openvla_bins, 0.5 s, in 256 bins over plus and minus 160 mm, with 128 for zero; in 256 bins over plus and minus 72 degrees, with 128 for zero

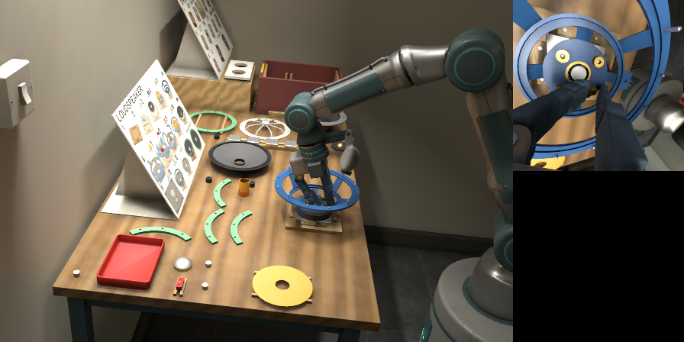R 176 81 1328, 28 87 41, 95 -18 -27, 17. Base. Camera 762, 8 -87 -49

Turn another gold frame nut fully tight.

129 133 131 127 128 128 1 128 128 128
